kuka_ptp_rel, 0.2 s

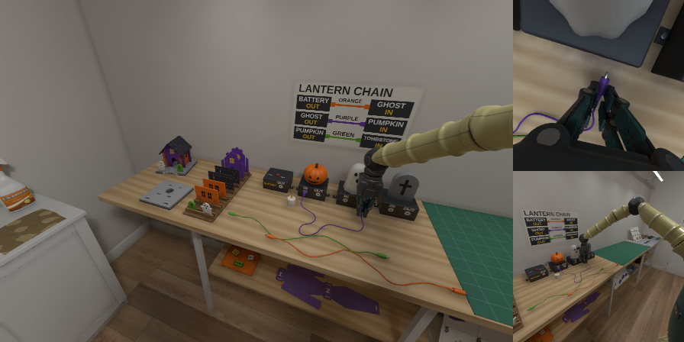R joints 127 25 18 83 -38 -53 32, 861 -345 47, 0 -1 -100, -26 -96 1, 12. Torso joints 599. Base. Camera 140 10 613, 86 10 -49, 12 -99 0

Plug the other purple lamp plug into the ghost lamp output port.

PTP_REL {A1 -1.37, A2 0.23, A3 1.59, A4 -1.90, A5 -0.91, A6 -1.20, A7 0.25}
GRIP(0.5)
SET_torso({t1 0.9})
